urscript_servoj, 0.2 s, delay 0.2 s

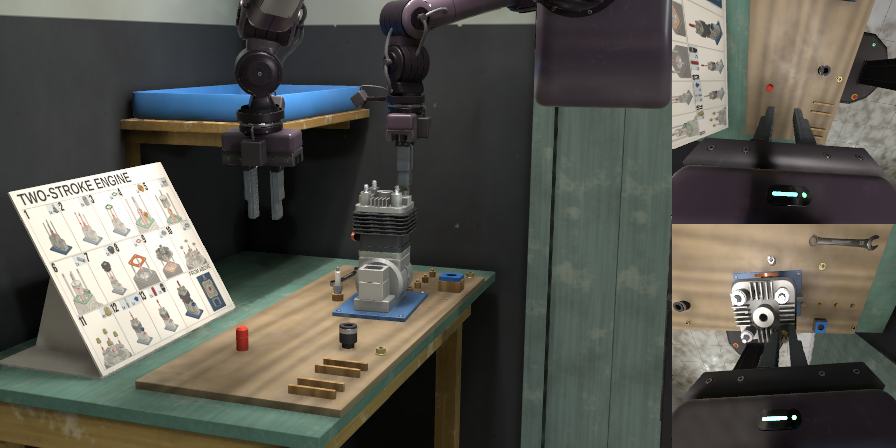R joints 98 60 -110 115 -76 -2 138, 416 -260 238, 0 0 -100, 10 -100 0, 13. L joints 102 28 -120 90 -60 13 -114, 521 118 233, 1 -11 -99, -100 -5 0, 26. Torso joints 856. Base. Camera -92 1473 475, 34 -92 -17, -94 -35 0
servoj([1.7043, 1.0412, -1.9193, 2.0010, -1.3299, -0.0351, 2.4153]) # right
rq_move(224) # right
servoj([1.7875, 0.4900, -2.0894, 1.5747, -1.0511, 0.2320, -1.9910]) # left
rq_move(194) # left
set_torso([0.856])
set_base([0.000, 0.000, 0.0000])

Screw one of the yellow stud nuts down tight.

servoj([1.7037, 1.0451, -1.9178, 2.0040, -1.3288, -0.0368, 2.4245]) # right
rq_move(190) # right
set_base([0.000, 0.000, 0.0005])
